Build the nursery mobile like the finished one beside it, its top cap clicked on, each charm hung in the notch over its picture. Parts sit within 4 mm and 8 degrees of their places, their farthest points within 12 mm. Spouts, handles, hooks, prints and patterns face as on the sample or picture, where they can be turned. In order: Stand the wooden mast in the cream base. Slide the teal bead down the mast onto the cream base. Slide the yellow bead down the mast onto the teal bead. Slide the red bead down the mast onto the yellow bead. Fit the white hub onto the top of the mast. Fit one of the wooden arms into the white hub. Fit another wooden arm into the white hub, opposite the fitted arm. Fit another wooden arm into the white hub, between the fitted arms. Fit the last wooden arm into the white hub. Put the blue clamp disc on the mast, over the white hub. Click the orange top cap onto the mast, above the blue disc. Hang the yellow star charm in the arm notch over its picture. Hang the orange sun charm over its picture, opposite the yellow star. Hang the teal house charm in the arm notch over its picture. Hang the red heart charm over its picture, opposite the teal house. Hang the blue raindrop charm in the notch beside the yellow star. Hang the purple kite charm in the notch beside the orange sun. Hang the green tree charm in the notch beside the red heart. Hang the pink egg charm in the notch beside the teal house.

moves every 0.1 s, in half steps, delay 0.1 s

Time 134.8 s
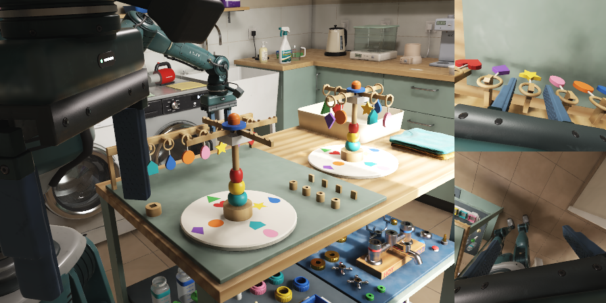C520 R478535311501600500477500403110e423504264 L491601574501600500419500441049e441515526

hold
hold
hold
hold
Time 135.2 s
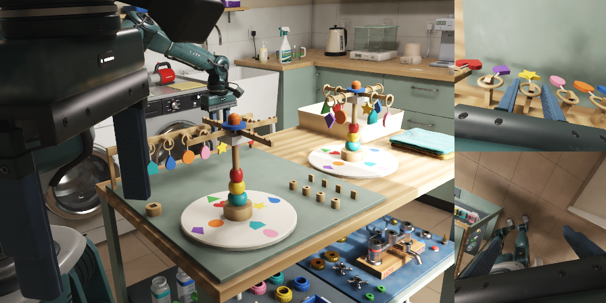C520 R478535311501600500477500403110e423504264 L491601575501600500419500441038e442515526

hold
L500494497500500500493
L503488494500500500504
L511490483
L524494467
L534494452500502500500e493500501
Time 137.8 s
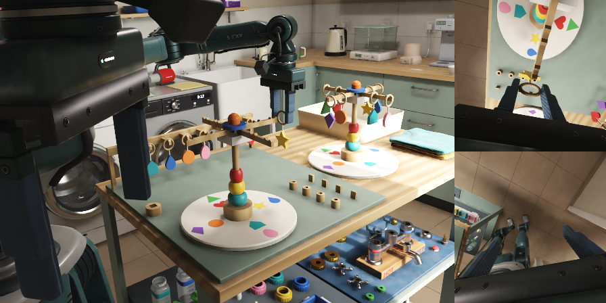C520 R478535311501600500477500403110e423504264 L531570499501600500442500581038e460525523

L492502494
L480504489
L469502480
L460500472
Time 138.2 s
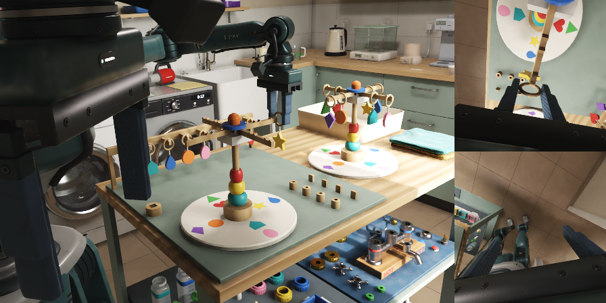C520 R478535311501600500477500403110e423504264 L529571497501600500442500581038e459524524

L456500467
L453498465
L456498467
L462500473
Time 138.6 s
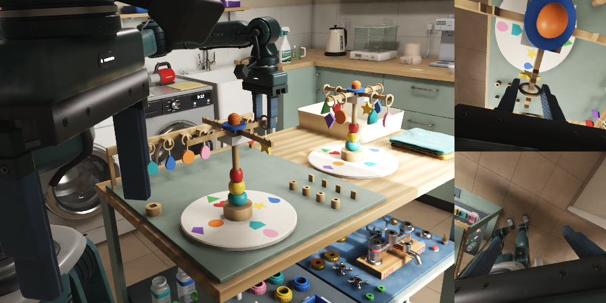C520 R478535311501600500477500403110e423504264 L519570490501600500442500581038e453520525

L476506484
L492510494e494506503
L500508500
L503502500
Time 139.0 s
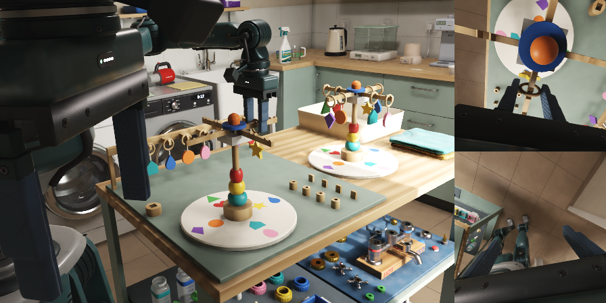C520 R478535311501600500477500403110e423504264 L515572487501600500442501581038e450519526

hold
hold
L500500500500500500511
hold
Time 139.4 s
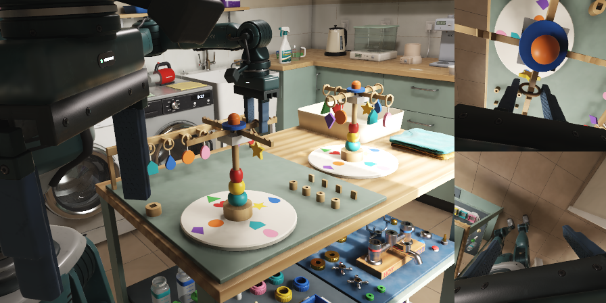C520 R478535311501600500477500403110e423504264 L515572487501600500442500581043e450519526

hold
hold
hold
hold
hold
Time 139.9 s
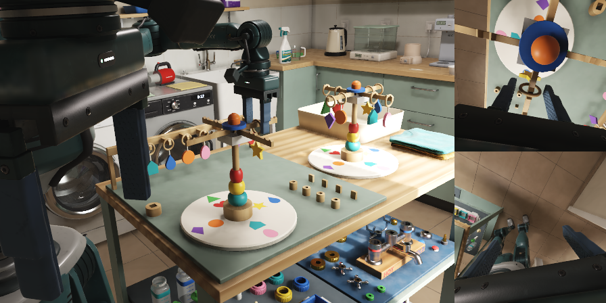C520 R478535311501600500477500403110e423504264 L515572487501600500442500581049e450519526

L500474500
L500448500
L500442500
L500450500
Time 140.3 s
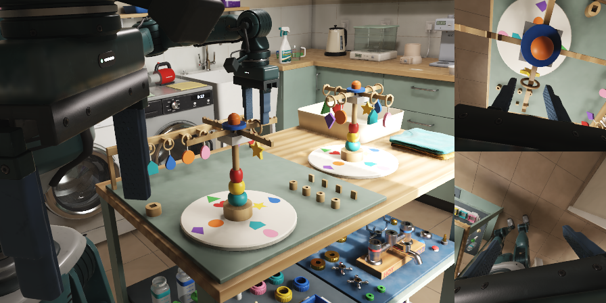C520 R478535311501600500477500403110e423504264 L515563487501600500442500581049e450519525

L500470500
hold
hold
hold
B498502502
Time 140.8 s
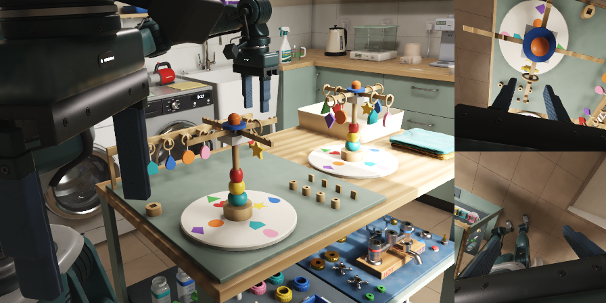C520 R478535311501600500477500403110e423504264 L515559487501600500442500581049e451520525

B493507507
B486515514
B478522520
B473527525
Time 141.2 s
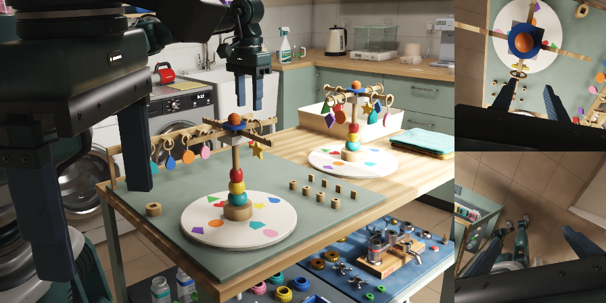C520 R477535318501600500480500402110e424504268 L509559495500600500439500579049e446520530

B470530528
B469530529
B469529528
B473526526
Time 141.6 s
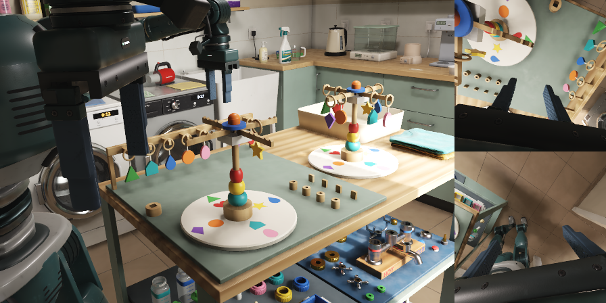C520 R473535342501600500489500401110e425504289 L487560522501600500432500573049e420520551

B478522521
B485515515
B493508507
hold
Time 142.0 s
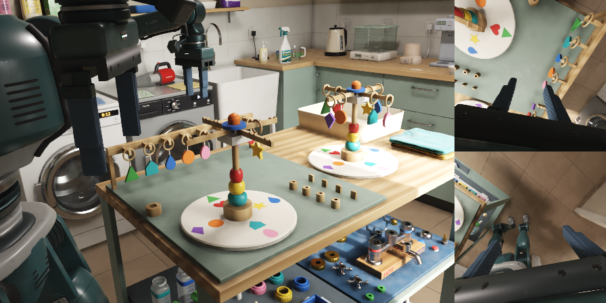C520 R470535354501600500494500400110e424504298 L476560534501600500429501570049e408520560

hold
hold
hold
hold
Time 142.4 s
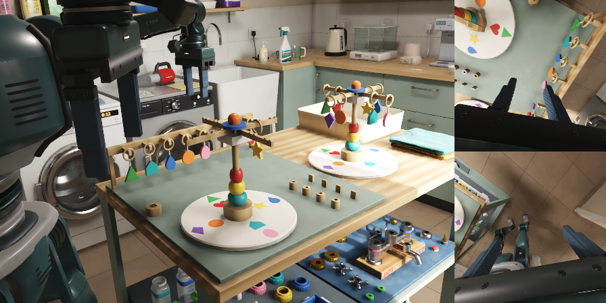C520 R470535354501600500494500400110e425504298 L476560534501600500429500570049e408520560

hold
hold
L497494506500494500500
L493490513500484500500
L487504524500464500500
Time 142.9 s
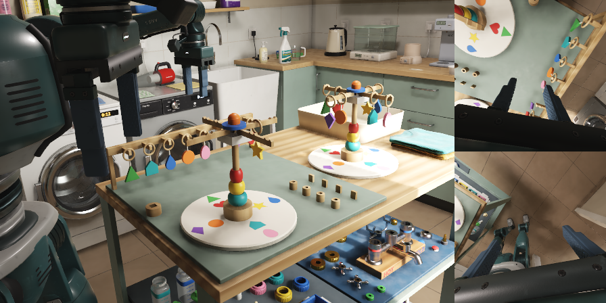C520 R470535354501600500494500400110e425504298 L476558535501600500425500566049e406519560

L483524531500444500500
L479542538500428500500
L477554542500416500500
L476560544500412500500
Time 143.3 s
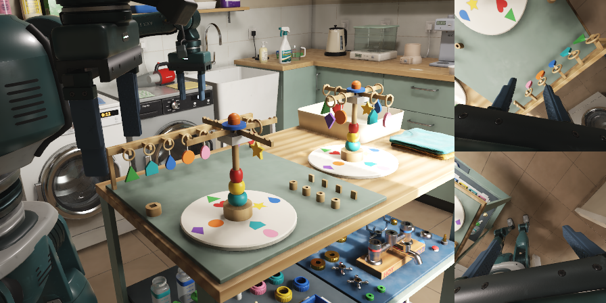C520 R470535354501600500494500400110e425504298 L472565542500600500404500528049e400516560

L476564544500412500500
L476568544501414499500e477490494
L477572542503420500500
L482574535500438500500
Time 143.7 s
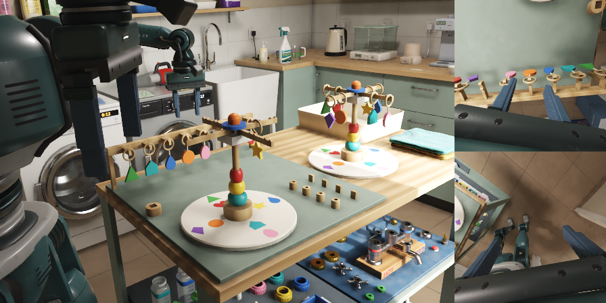C520 R470535354501600500494500400110e425505298 L466582552500600500410500457049e393512558

L486572525500460500500
L493558513500482500500
L499546504
L500540500
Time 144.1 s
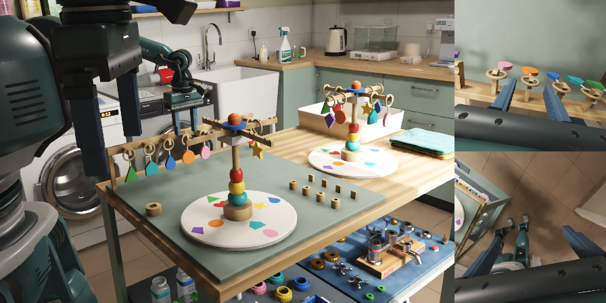C520 R470535354501600500494500400110e425505298 L465595556500600500419500441049e395512559

L500534497
L500520500
hold
hold
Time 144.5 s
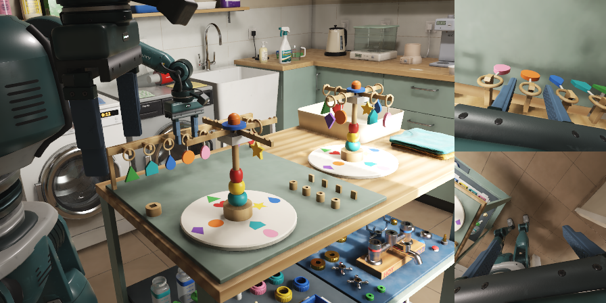C520 R470535354501600500494500400110e425505298 L465600556500600500419500441049e397513559

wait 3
L501500499
L503498497
hold
L500500500
hold
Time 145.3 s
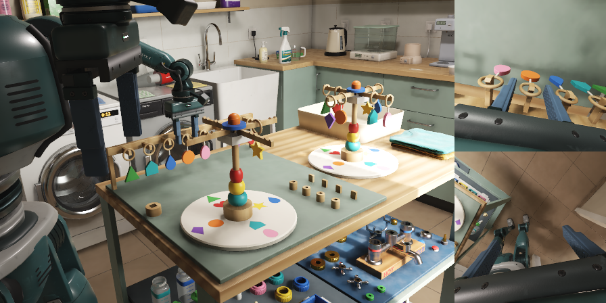C520 R470535354501600500494500400110e425505298 L465600555500600500419500441049e397513559

L500500500500500500484
L500500500
hold
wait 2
L500500500500500500493
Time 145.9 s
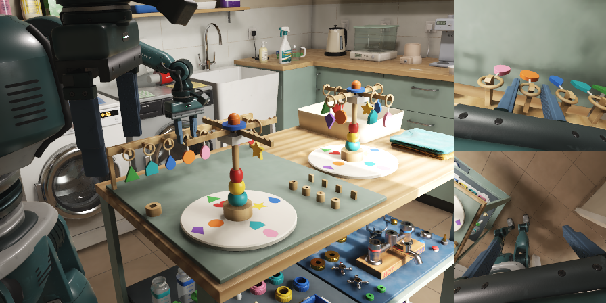C520 R470535354501600500494500400110e425505298 L465600555500600500419500441038e397513559

L500500500500500500504
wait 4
L500494500
L501488496
L513490482
L525494466
L532490448500498500500
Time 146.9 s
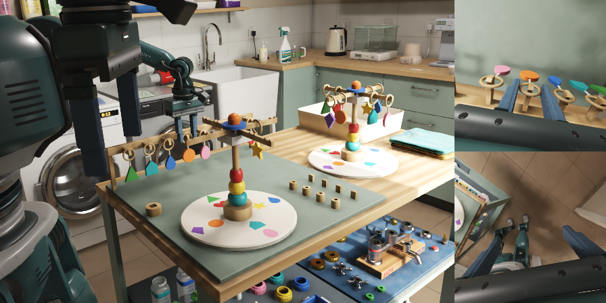C520 R470535354501600500494500400110e425505298 L467598553501600500419500441038e399514559

L532482434500494500500
L528466415500484500500
L523454398500470500500
L514448390500460500500
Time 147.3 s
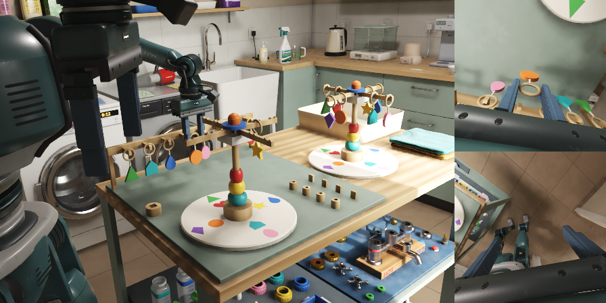C520 R470535354501600500494500400110e425505298 L473592537501600500425500434038e405519560

L506446390500454500500
L500448390500450500500
L496452388499446501500
L493456385499442501500e586538484
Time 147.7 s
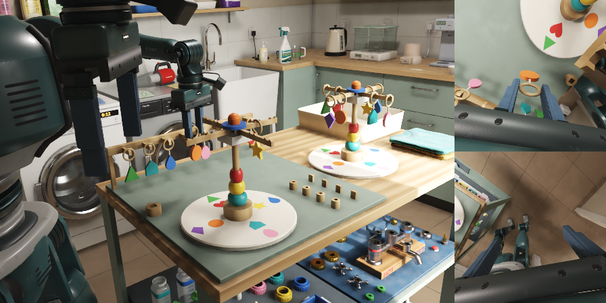C520 R470535354501600500494500400110e425505298 L474582515501600501448501415038e414524560

L489458384500440500500e598536473
L486462384500438500500e607532463
L482470383499436501500
L480474381500436500500e620518433
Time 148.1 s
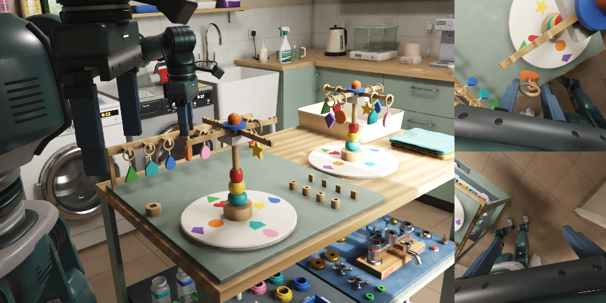C520 R470535354501600500494500400110e425505298 L471572487501600501495501400038e442534551

L480480381500434500500e616488421
L480490387499436501500e602476418
L484498400499440501500e583474419
L496504428499454499500e555474439
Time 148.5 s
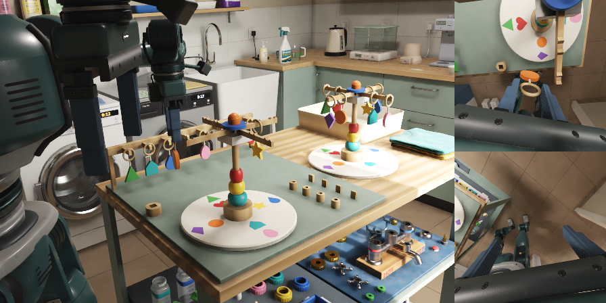C520 R470535354501600500494500400110e425505298 L467568462501600501541500409038e465530533

L510506456499468499500e530484465
L523506486499482501500
L530504507499492501500
L520504511
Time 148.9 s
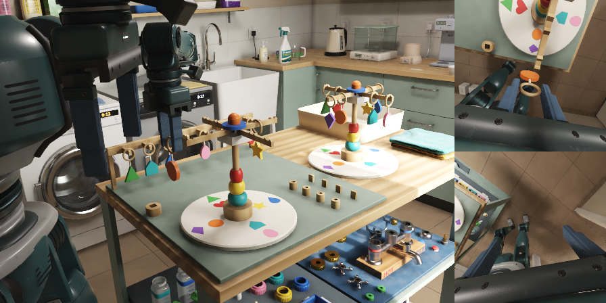C520 R470535354501600500494500400110e425505298 L470569455500600501559500419038e468528529

hold
L500500500
hold
L501500501
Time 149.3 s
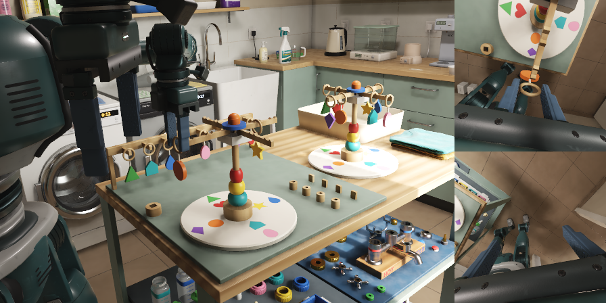C520 R470535354501600500494500400110e425505298 L472570456501600500559500420038e467528529

L508502506
L517502514
L528502523
L538500527
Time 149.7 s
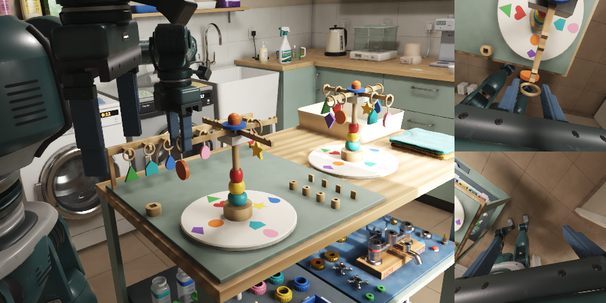C520 R470535354501600500494500400110e425505298 L474570458500600500559500420038e465529532

L544498533
L547498535
L545500534
L538500527
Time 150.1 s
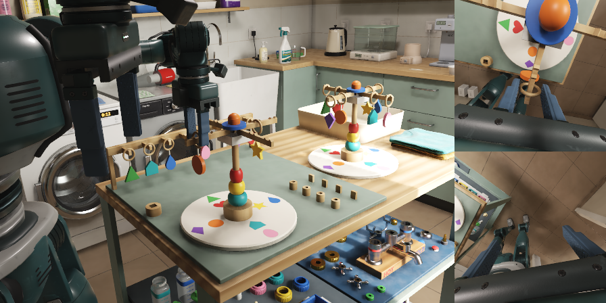C520 R470535354501600500494500400110e425505298 L484570465500600500559500420038e462529536

L521504516
L507510504
hold
hold
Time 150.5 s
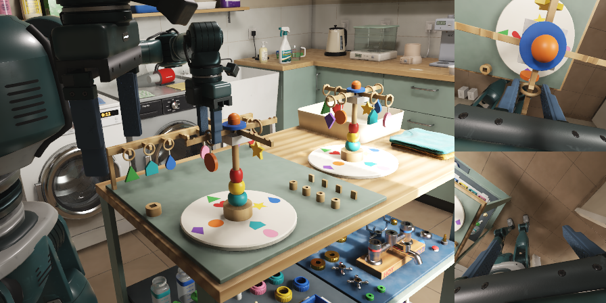C520 R470535354501600500494500400110e425505298 L488571468500600500559500420038e461529537

L500500500
hold
L500500500500500500511
hold
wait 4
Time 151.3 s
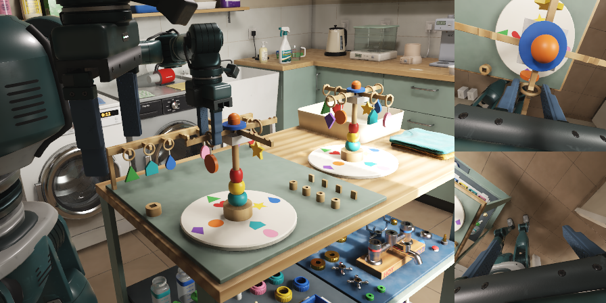C520 R470535354501600500494500400110e425505298 L488571468500600500559500420043e461529537

hold
hold
hold
hold
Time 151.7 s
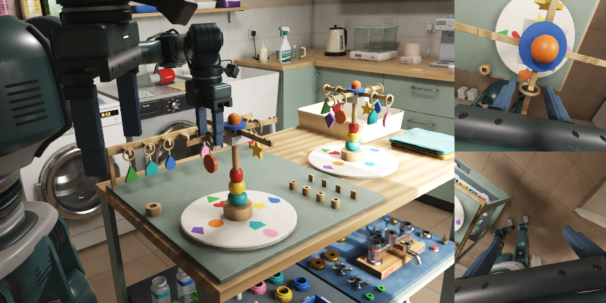C520 R470535354501600500494500400110e425505298 L488571468500600500559500420049e461529537

L500478500
L499456501
L499450507
L494458520500496500500
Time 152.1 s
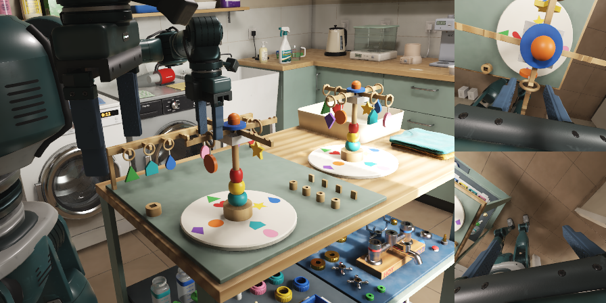C520 R470535354501600500494500400110e425505298 L488565468501600500559500420049e461526537

L483470548500484500500
L470480575500470500500
L460492596500456500500
L453502609500446500500
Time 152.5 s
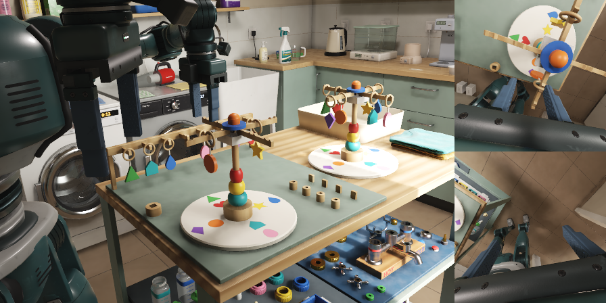C520 R470535354501600500494500400110e425505298 L484559477501600500569499427049e454525544

L446508610501438501500
L441514608501434501500
L436520603501432501500
L434524600501430501500
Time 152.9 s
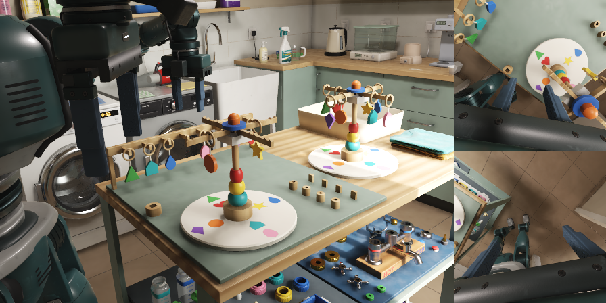C520 R470535354501600500494500400110e425505298 L473561501501600500594499465049e426524558

L429528596501428501500
L424536591500428500500e347486489
L421546582501430499500e354488473
L421556574501436501500e368490465
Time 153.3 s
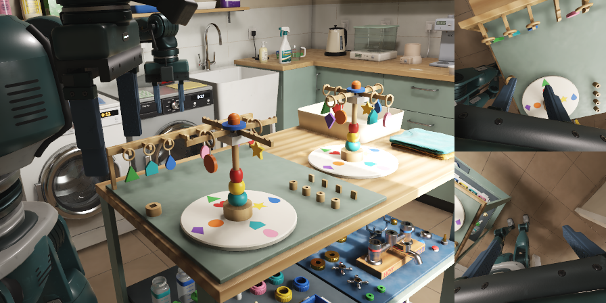C520 R470535354501600500494500400110e425504298 L457568522500600500598500518049e392521559

L426570559501448501500e397486459
L438580542500460500500e424486463
L459578524501478501500e460492480
L480568511500492500500
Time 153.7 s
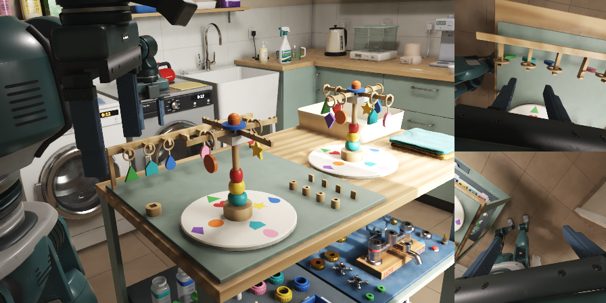C520 R470535354501600500494500400110e425504298 L442583535500600500583500556049e369518551

L493556504500498500500
L499542501
L500538500
L500534500
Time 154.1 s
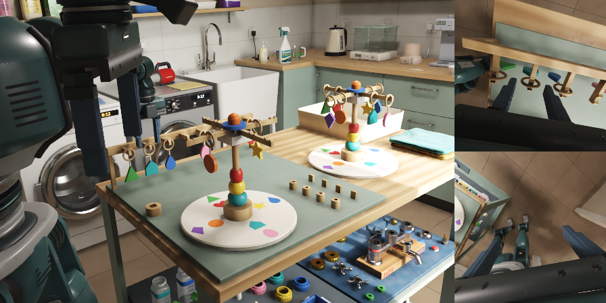C520 R470535354501600500494500400110e425505298 L439597536500600500581500559049e370517551

L501520501
hold
hold
hold
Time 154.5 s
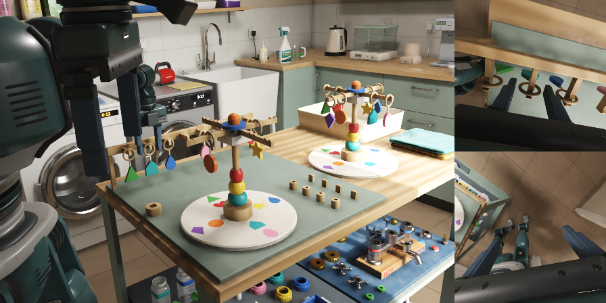C520 R470535354501600500494500400110e425505298 L439600537500600500581500559049e371517552

L499500499500500500484
hold
L500500500
hold
hold
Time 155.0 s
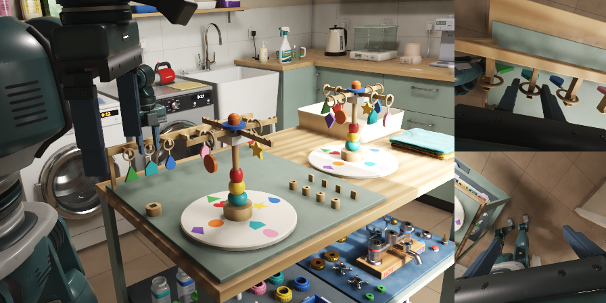C520 R470535354501600500494500400110e425505298 L439600536500600500581500559038e371517552

L500500500500500500493
L500500500500500500504
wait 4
L501494499
L504488496
L513490482
L527492465
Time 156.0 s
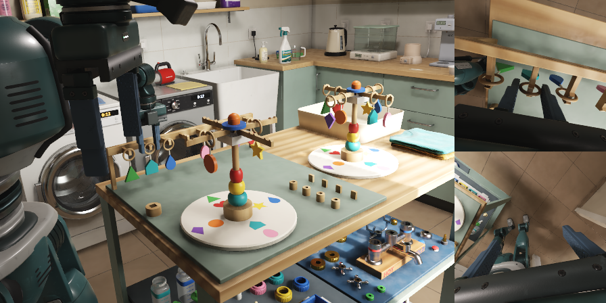C520 R470535354501600500494500400110e425505298 L440599536500600500581500559038e372518553

L541490453e555520524
L552482445500502500500e572524527
L569462448500506500500e589522527
L583440453500512500500e600518521
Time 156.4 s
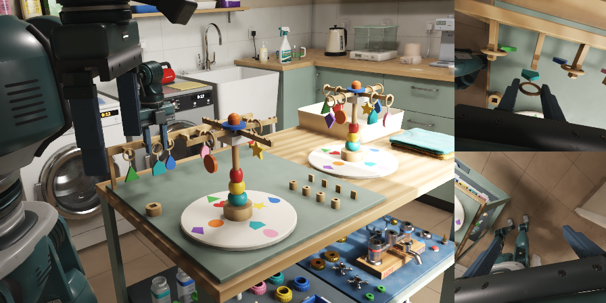C520 R470535354501600500494500400110e425504298 L448596527500600500581500559038e382521557

L589424465500520500500e603516516
L588414472500530500500
L586410479499538499500
L586410479499544499500
